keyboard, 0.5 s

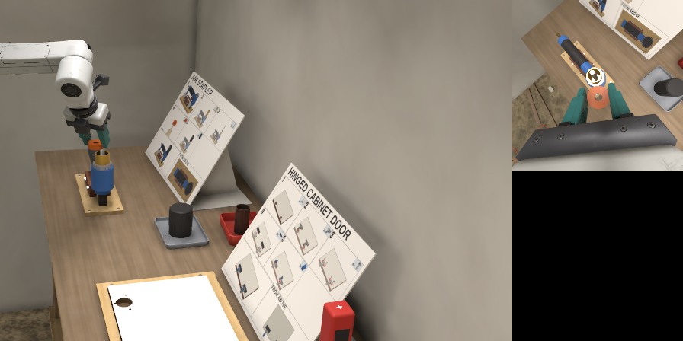R -348 693 1745, 12 85 52, 97 0 -22, 39. Base. Camera 909, 3 39 92, 100 -7 0

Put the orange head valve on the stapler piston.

> d5 f9 w46 e14 x10
